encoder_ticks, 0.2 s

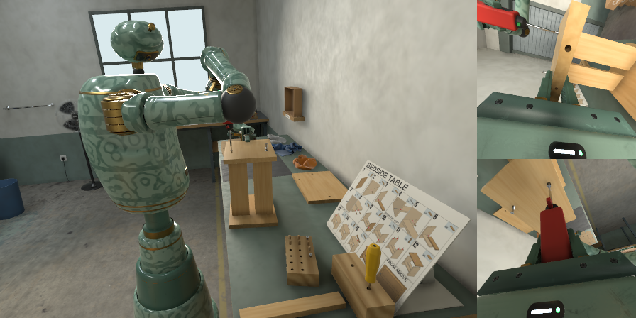R joints 92 20 -63 123 121 -107 67, 331 35 1291, 18 46 -87, -93 36 -1, 42. L joints 81 56 -118 85 -143 -81 -19, 412 179 1110, -9 -100 0, 0 0 -100, 18. Torso joints 463. Base. Camera 284 -994 1443, 7 94 -32, 99 -9 -7
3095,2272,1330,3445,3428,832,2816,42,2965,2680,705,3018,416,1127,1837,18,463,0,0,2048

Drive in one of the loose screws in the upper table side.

3093,2272,1321,3450,3416,835,2836,1,2966,2679,704,3017,414,1127,1839,0,463,0,0,2048
